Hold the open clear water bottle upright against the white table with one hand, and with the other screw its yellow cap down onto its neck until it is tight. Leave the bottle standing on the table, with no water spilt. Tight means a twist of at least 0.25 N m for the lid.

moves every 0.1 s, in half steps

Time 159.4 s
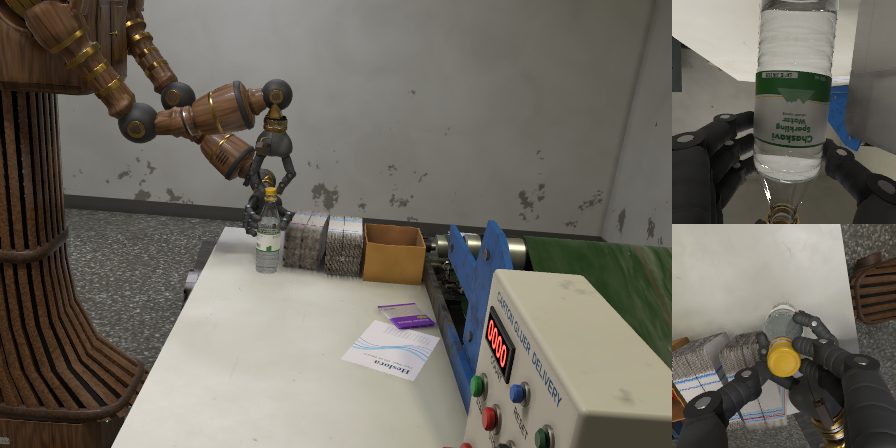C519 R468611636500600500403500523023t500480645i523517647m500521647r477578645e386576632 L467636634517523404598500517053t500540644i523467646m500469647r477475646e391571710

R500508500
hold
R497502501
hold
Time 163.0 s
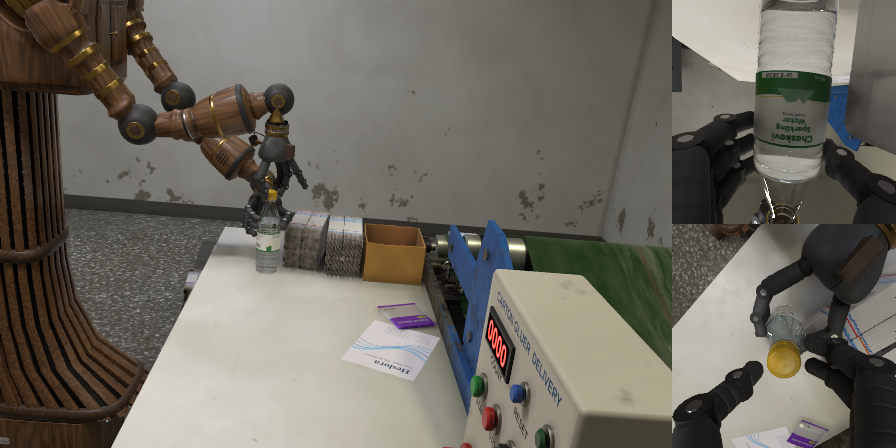C519 R469613633499600501561500579039t500471645i523528646m500528647r477598633e387576628 L467636634517523404598500517053t500540644i523467646m500469647r477475647e391571710

hold
Rr500504496
R497492501
R497488503r500502498
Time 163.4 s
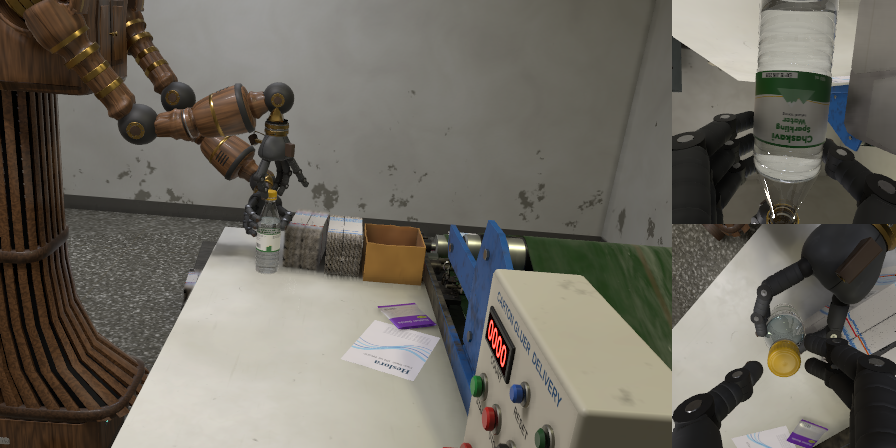C519 R469612633499600501561500579039t500471645i523528646m500528647r477599632e387576628 L467636634517523404598500517053t500540644i523467646m500469647r477475647e391571710

hold
Rr500503498
R500498500r500504496
Rr500502498
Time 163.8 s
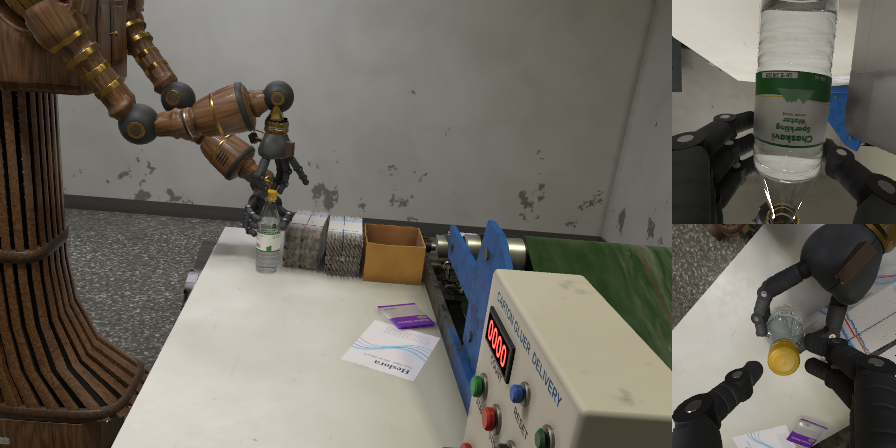C519 R469611633499600501561500579039t500471645i523528646m500528647r477602630e387576629 L467636634517523404598500517053t500540644i523467646m500469647r477475647e391571710

Rt500505500i500496500m500496500
Rt500506500i500495500m500495500
Rm500495500
Rt500506500i500495500m500495500
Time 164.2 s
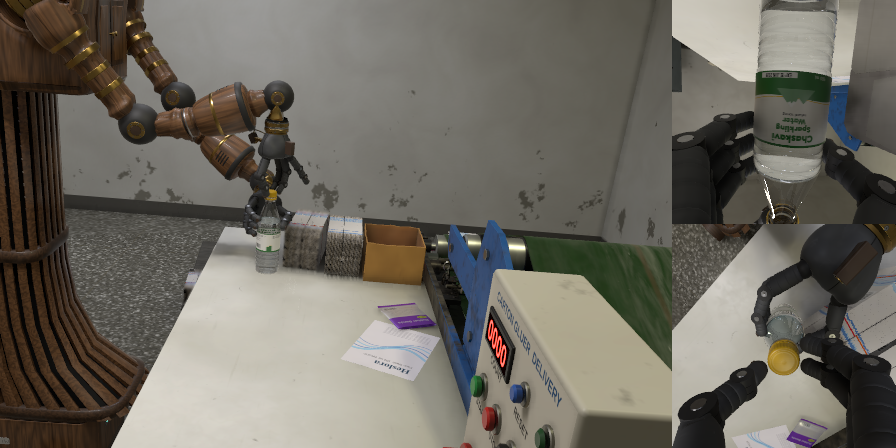C519 R469611633499600501561500579030t500476645i523523646m500523647r477602629e387576629 L467636634517523404598500517053t500540644i523467646m500469647r477475647e391571710

Rt500506500i500495500m500495500
Rt500506500i500495500m500495500
Rt500501499i500495500m500500499
Rt500500499i500495500m500500499
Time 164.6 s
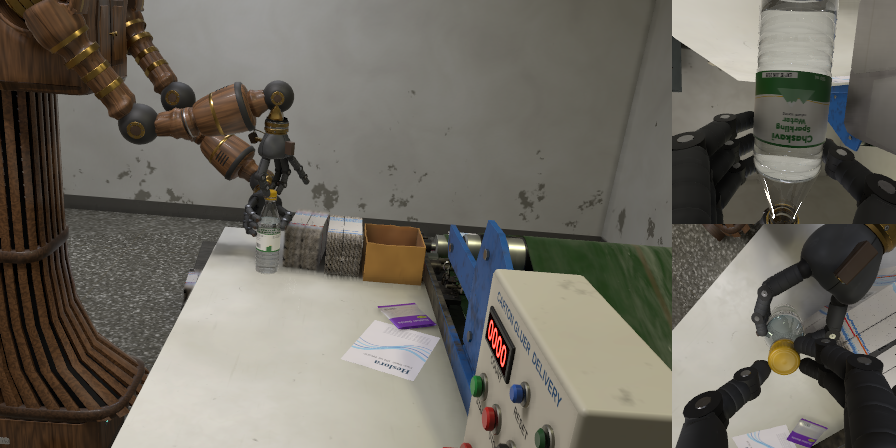C519 R469611633499600501561500579027t500478646i523518647m500522647r477602629e387576629 L467636634517523404598500517053t500540644i523467646m500469647r477475647e391571710

Ri500495500
Rt500503499i500500499m500499500
Rt500512496i500494498m500492498r500497502
Rt500521492i500488495m500485495r500494505
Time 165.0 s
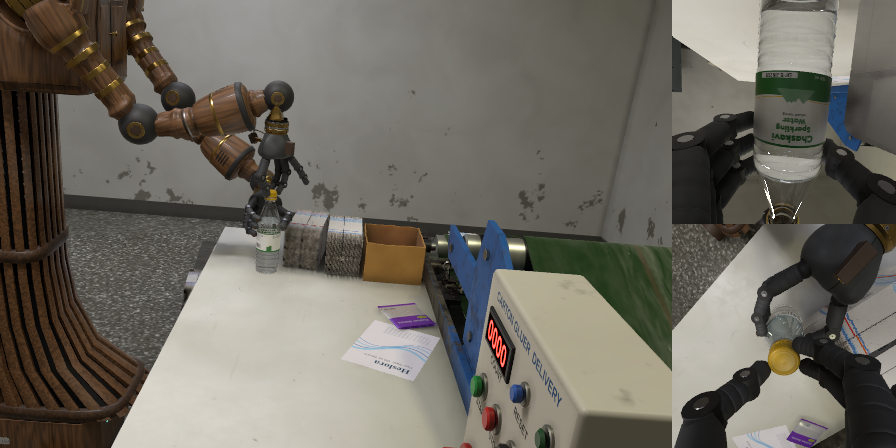C519 R469611633499600501561500579025t500479645i523516646m500522646r477601631e387576629 L467636634517523404598500517053t500540644i523467646m500469647r477475646e391571710

Rt500523490i500484494m500483494r500494505
Rt500521491m500483494r500494505
Rr500494505
Rm500483494r500493505
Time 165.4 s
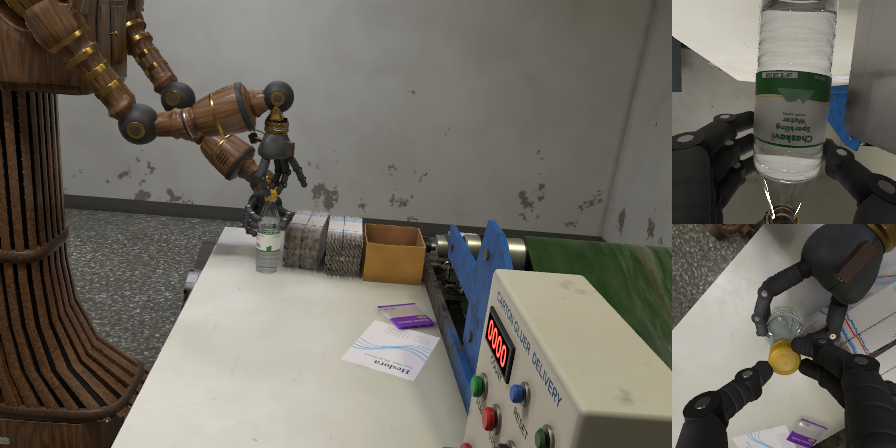C519 R469611633499600501561500579023t500481644i523516646m500521646r477594636e387576629 L467636634517523404598500517053t500540644i523467646m500469647r477475646e391571710

Rr500493504
R500500500500506500500r500493504
R498500499500540500500r500493504
R494502498498578499500r500493504
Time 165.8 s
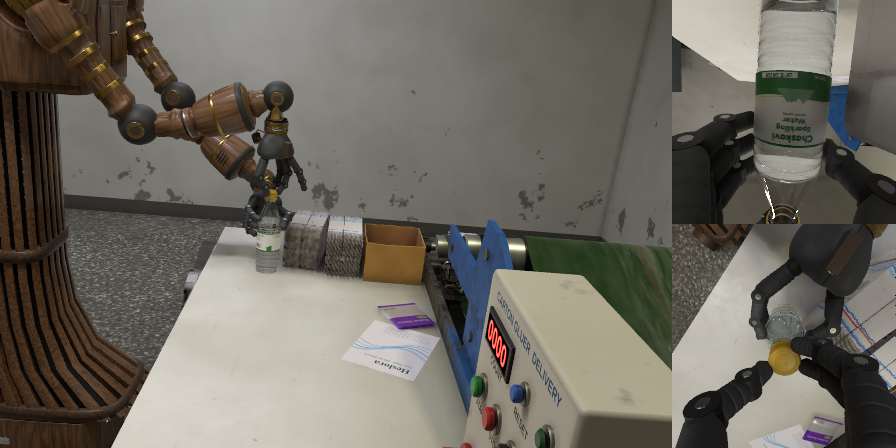C519 R469612633500600501577500564023t500481644i523515646m500521646r477585641e387576629 L467636634517523404598500517053t500540644i523467646m500469647r477475646e391571710

R493504497498594499500r500493504
R494506500500596500500t500522490i500484493m500481493r500494503
R494506500500596500500t500524490i500483493m500480493
R494506500500596500500t500524489
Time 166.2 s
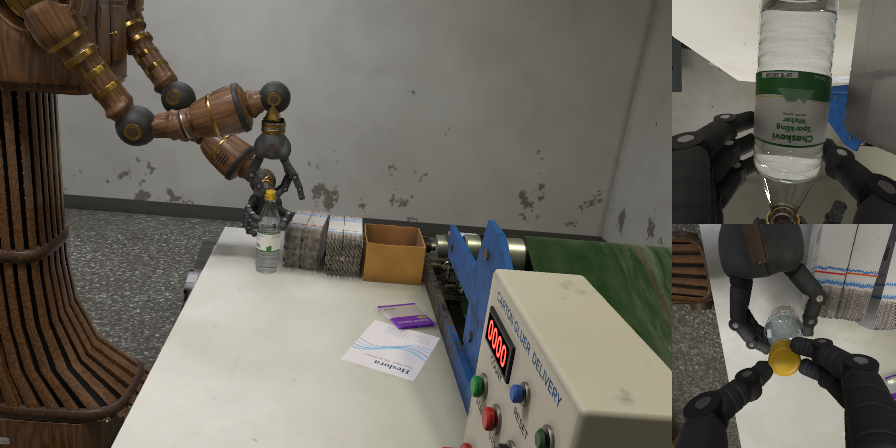C519 R467612632500600500600500497023t500481644i523515646m500521646r477579645e385577629 L467636634517523404598500517053t500540644i523468646m500469647r477475646e391571710

R493506501500596500500r500498500
R494506504500596500500
R494506504500598500500
R496504505499598502500
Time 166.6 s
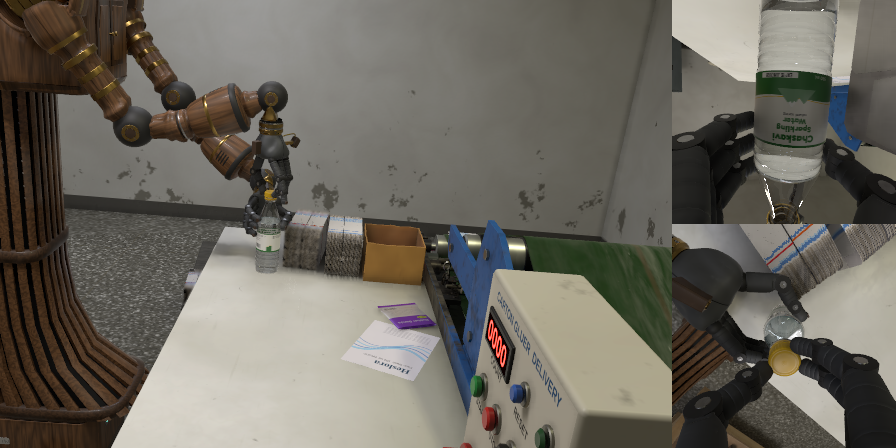C519 R466612633501600500572500430023t500481644i523515646m500521646r477577645e384578630 L467636634517523404598500517053t500540644i523468646m500469647r477475646e391571710

R498504506499596502500
R498506506500592500500
R498504506500574500500
R498504504500552500500
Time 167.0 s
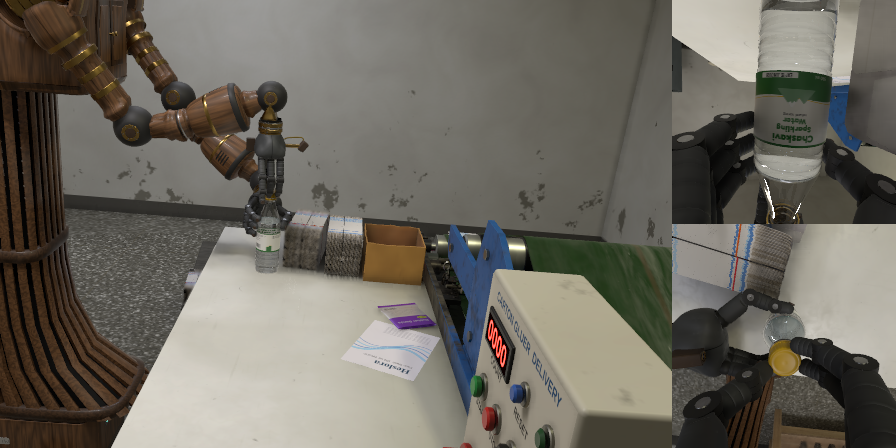C519 R466612634501600500519500402023t500481644i523515646m500521646r477577645e383578631 L467636634517523404598500517053t500540644i523468646m500469647r477475646e391571710

R501504503500542500500
R501504503500540500500
R499504502500540500500
R499504502500542500500
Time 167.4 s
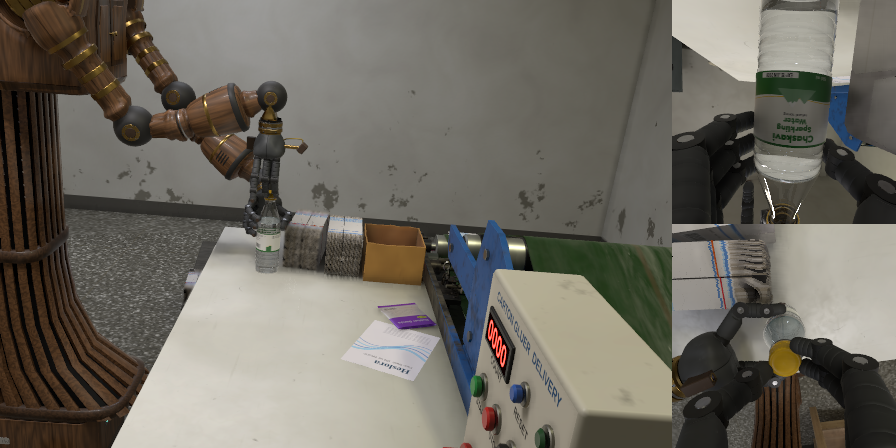C519 R466612635501600500488500401022t500481644i523515646m500521646r477577645e383578631 L467636634517523404599500517053t500540644i523468646m500469647r477475646e391571710

R501504503501542503500
R501504503501542503500
R501504503500542500500
R501504503500542500500t500523490m500479492
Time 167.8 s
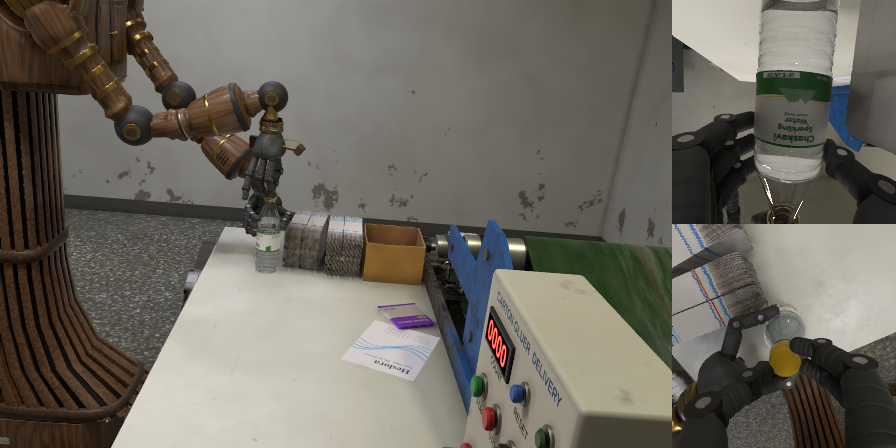C519 R466612635501600500458500409022t500481644i523514645m500521646r477577645e383578632 L466636634516523404599500516053t500540645i523468646m500470646r477475646e392571710

R501504503500544500500
R502504501500540500500
R500504500500526500500
hold
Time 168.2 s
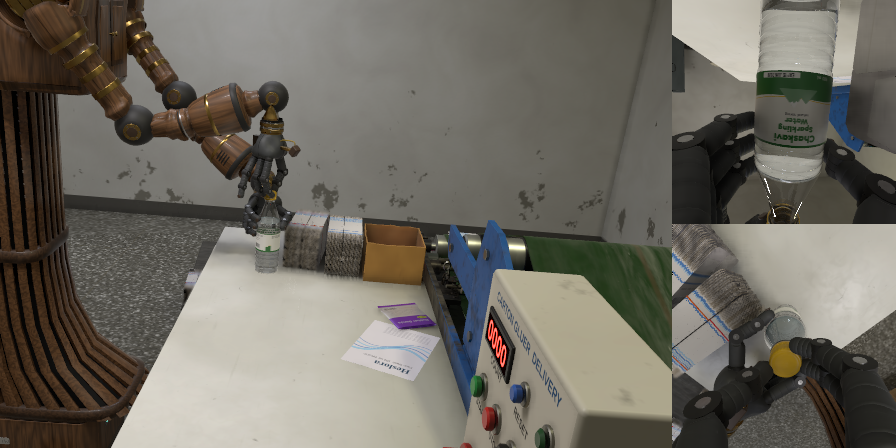C519 R467612636501600500439500421023t500481644i523514645m500522646r477577645e384577632 L466636634516523404599500516053t500540645i523468646m500470646r477475646e392571710

hold
Lt500479496i500510498m500511497r500511497
Lt500493499i500504499m500504499r500504499
Lt500501500i500499500m500499500r500499500
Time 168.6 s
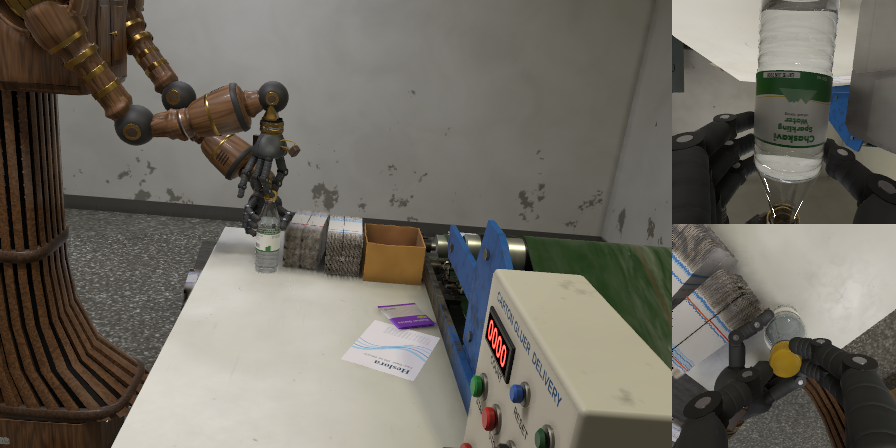C519 R467612636501600500439500421023t500481644i523514645m500522646r477577645e384577632 L466636634516523404599500516055t500541645i523467646m500469646r477474646e392571710

Lt500502500i500498500m500498500r500498500
Lt500503500i500497500m500497500r500497500
Lt500503500i500496500m500496500r500496500
Lt500512500i500486500m500484500r500481500
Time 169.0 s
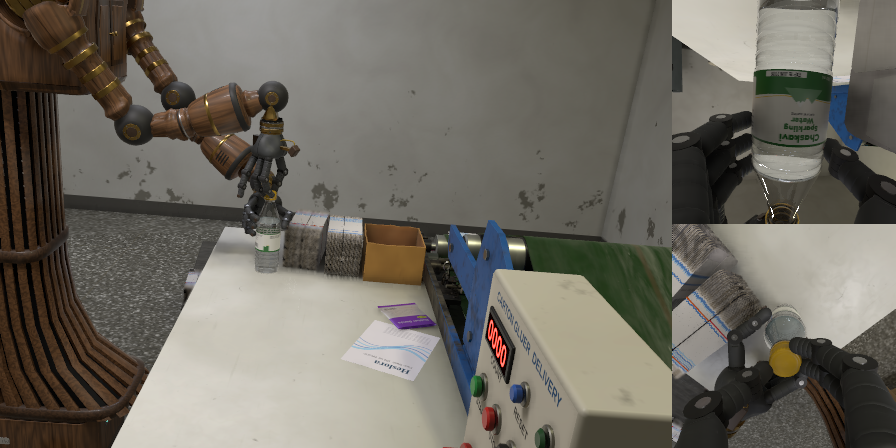C519 R466612636501600500439500421023t500481644i523514645m500521646r477577645e384577632 L467636634517523404599499517062t500545645i523464646m500464646r477470647e391571710

Lt500513500i500484501m500480500r500475500
Lt500508500m500486500r500481500
Lt500502500i500494500m500494500
hold
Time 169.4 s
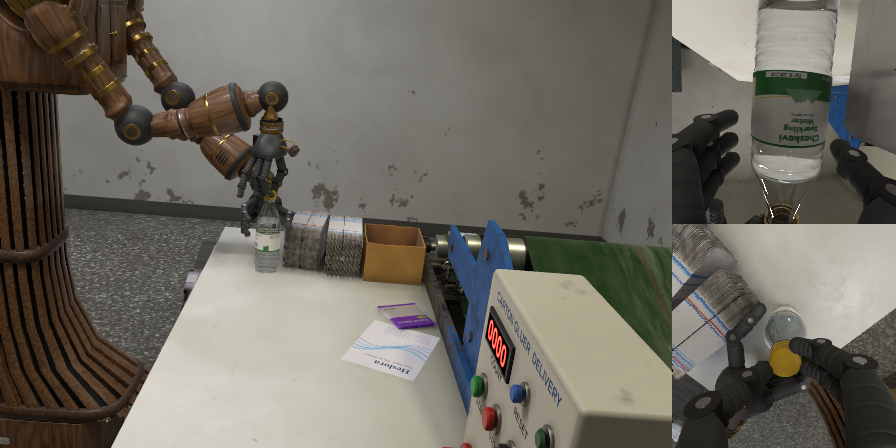C519 R466612636501600500438500421023t500481644i523514645m500521646r477577645e383577632 L467636634517523404598499517088t500554645i523449647m500448647r477449647e391571710

hold
Rt500523490i500485494m500478491
hold
hold
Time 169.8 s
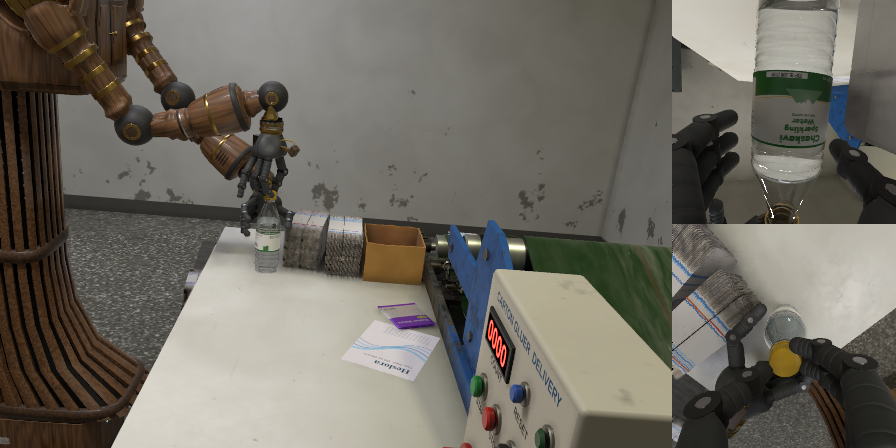C519 R466612636501600500438500421023t500481644i523514645m500521646r477577645e383577632 L467636634517523404598499517087t500553645i523449647m500448647r477449647e391571710

L497496518
R501502498 L495490539
R500490494 L488484560
R501478483 L488478571
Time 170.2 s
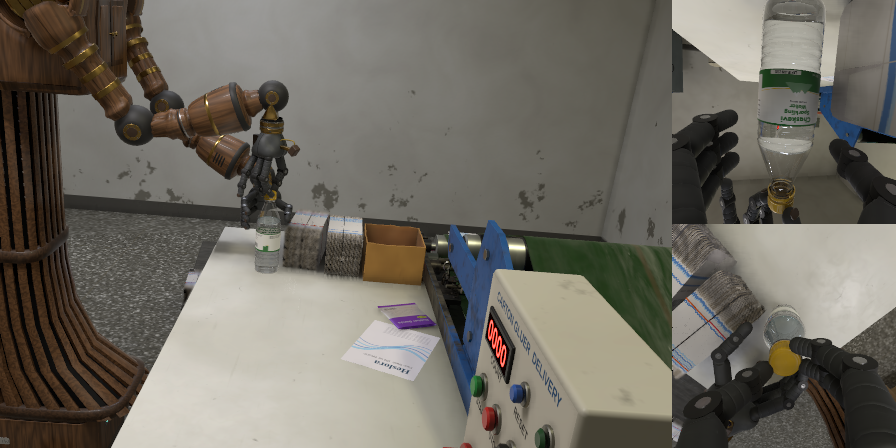C519 R466611635501600500438500421023t500481644i523514646m500521646r477577645e384577632 L465633644517523404598500517087t500553645i523449647m500448647r477449647e382578713

R505474461 L487468573
R509478441500498500500 L488456566
R510484424 L488460549
R512492414498498499500 L491470531
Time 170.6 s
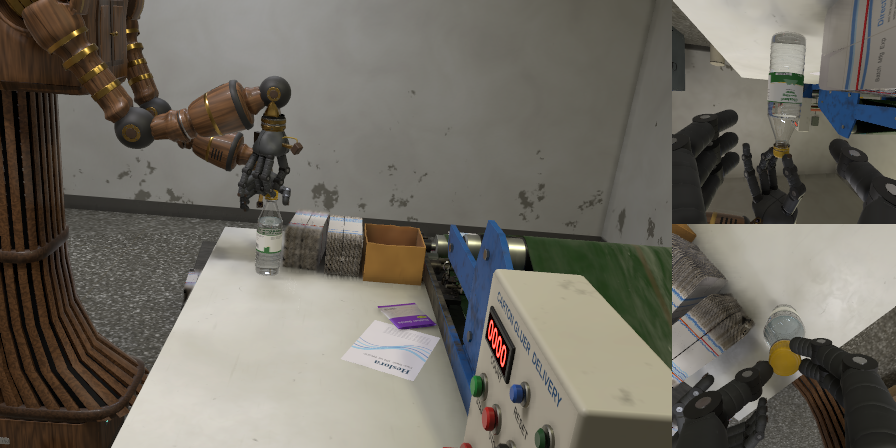C519 R469608621500600500439500421023t500481644i523514646m500521646r477577645e387577622 L463626657517523404598500518087t500553645i523449646m500448647r477449647e372585719

R514496410498496499500 L496484516
R515496411 L500494506
R514496410501498498500
R511496411
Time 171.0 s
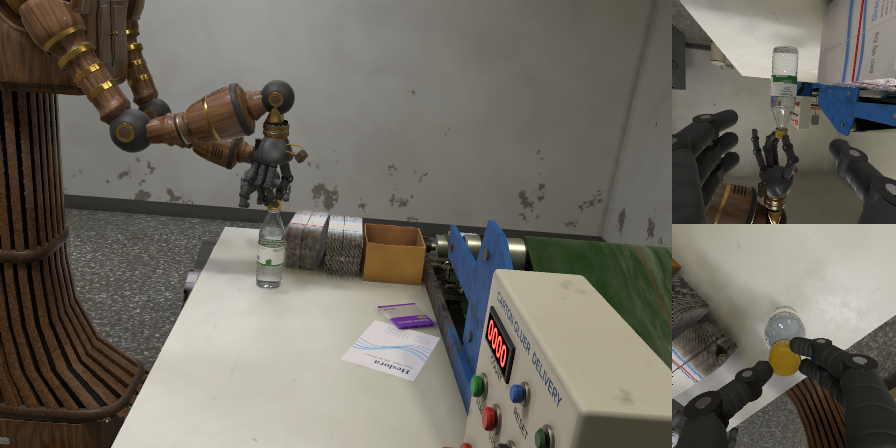C519 R472608601501600500441500419023t500481644i523514646m500521646r477577645e389576606 L463624658517523404598500517087t500553645i523449646m500448647r477449647e371586720

R511496411498498499500
R511496411498496499500
R508496412
R509494411499498497500
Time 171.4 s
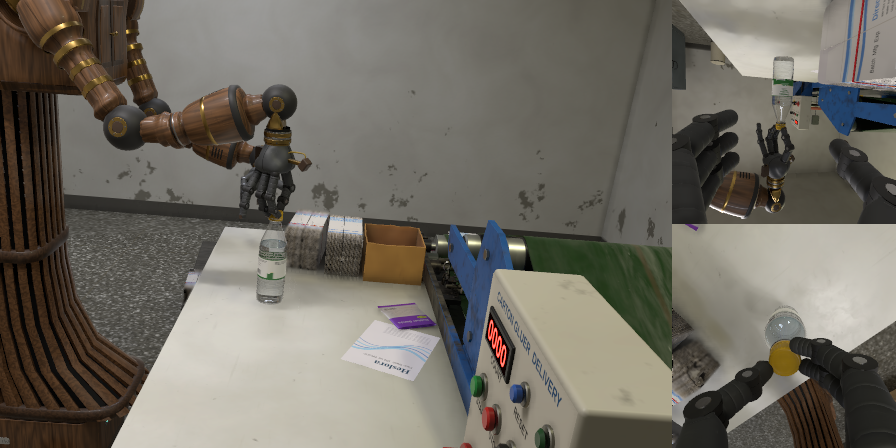C519 R475608581501600499442500418023t500481644i523514646m500521646r477577645e391571592 L463624658517523404598500517087t500553645i523449646m500448647r477449647e371586720

R509496411
R506496412498498499500
R506494412
R506494412501498498500
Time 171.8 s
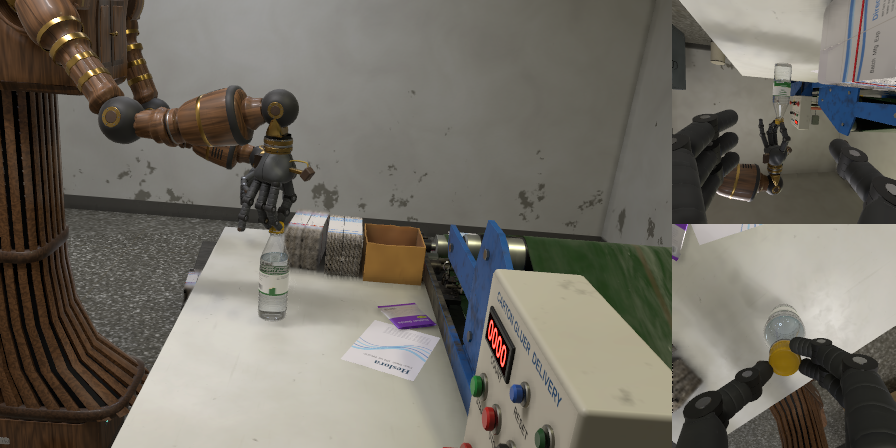C519 R477608562501600499443500417023t500481644i523514646m500521646r477577645e393565580 L463624658517523404598500517087t500553645i523449646m500448647r477449647e371586720

R506494412499496497500
R505496411
R503496410498498499500
R505494411
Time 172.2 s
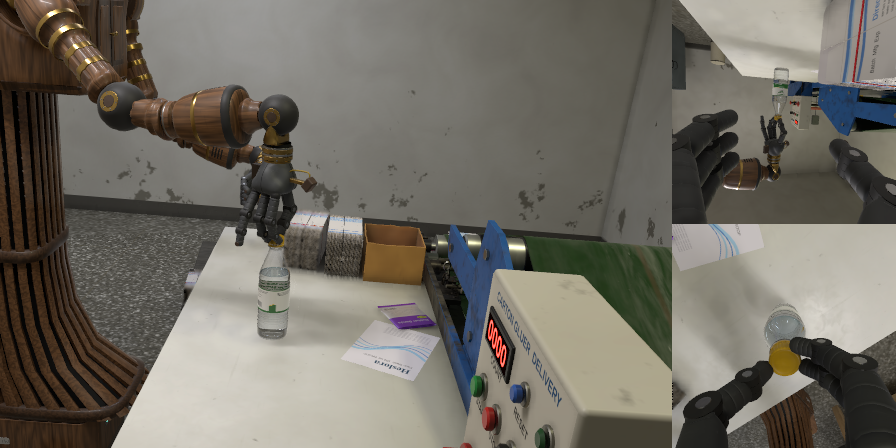C519 R478608542502600499445500416023t500481644i523514646m500521646r477577645e396556571 L463624658517523404598500517087t500553645i523449646m500448647r477449647e371586720

R504494417499498497500
R503496425
R502506442498498499500
R503514462
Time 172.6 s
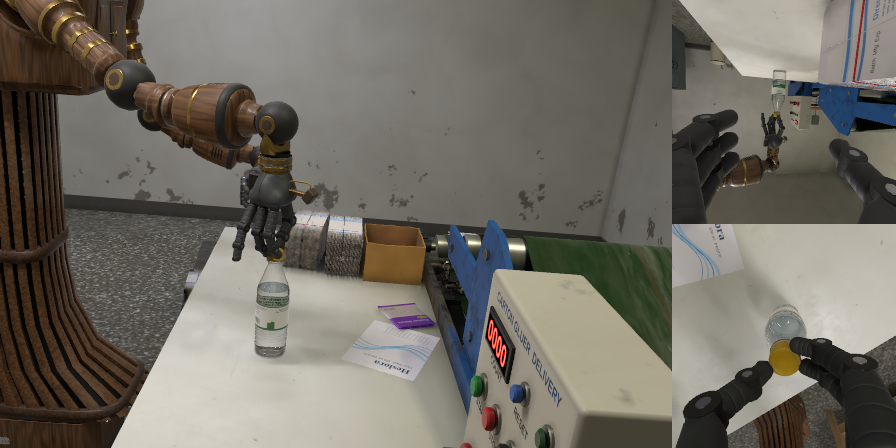C519 R479610527502600499446500416023t500481644i523514646m500521646r477577645e401545567 L463624658517523404598500517087t500553645i523449646m500448647r477449647e371586720

R501518481
R501514492
R501506498
R497502501
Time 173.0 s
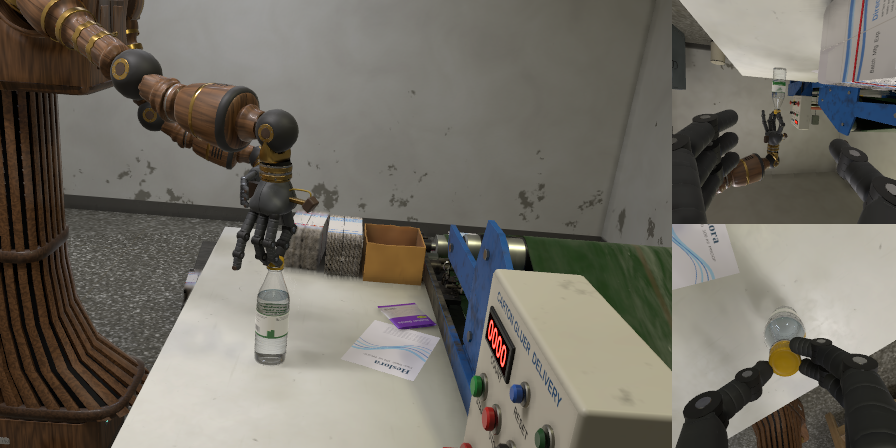C519 R480612525503600498447500415023t500481644i523514646m500521646r477577645e404539567 L463624658517523404598500517087t500553645i523449647m500448647r477449647e371586720

hold
hold
R500504500t500518493i500488495m500482493
Rt500507498i500495499m500493498
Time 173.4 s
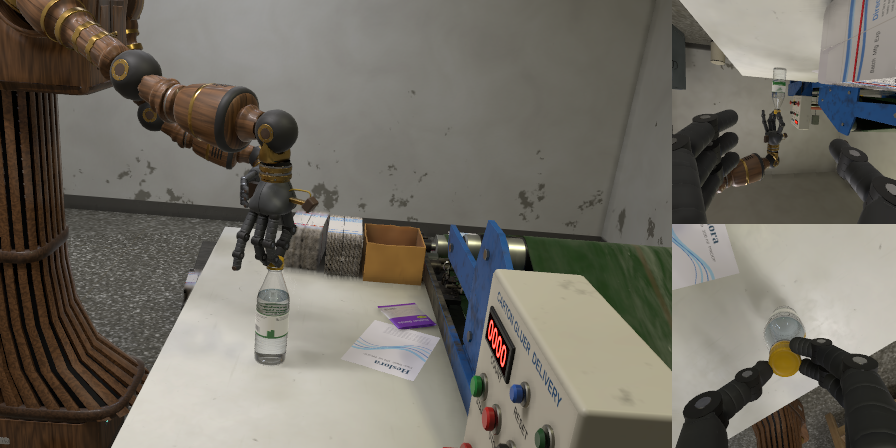C519 R480612525503600498446500416023t500481644i523514646m500521646r477577645e404540567 L463624658517523404598500517087t500553645i523449646m500448647r477449647e371586720

Rt500499500i500501500m500501500
Rt500498500i500502500m500502500
Rt500497500i500503500m500503500
Rt500496500i500504500m500504500
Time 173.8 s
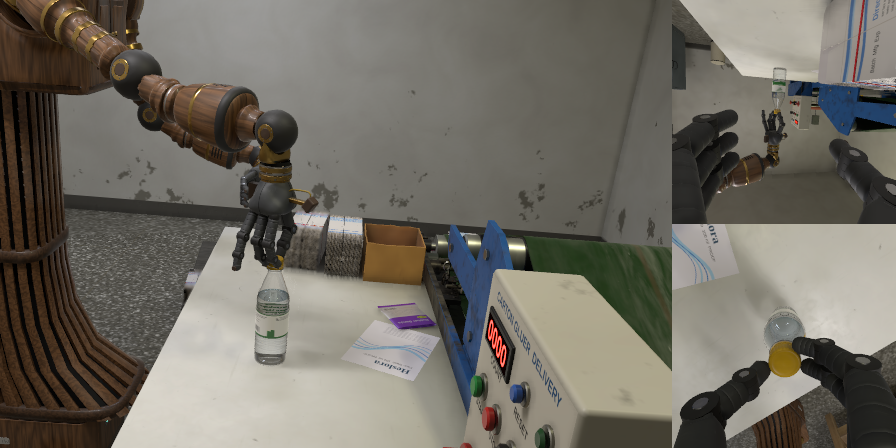C519 R480612525503600498447500415029t500478645i523517646m500524646r477577645e404540567 L463624658517523404598500517087t500553645i523449646m500448647r477449647e371586720

Rt500488500i500516500m500512500r500510495
Rt500487500i500517500m500510500r500517491
Rt500490500i500512500m500506500r500519489
Rt500495500r500515490
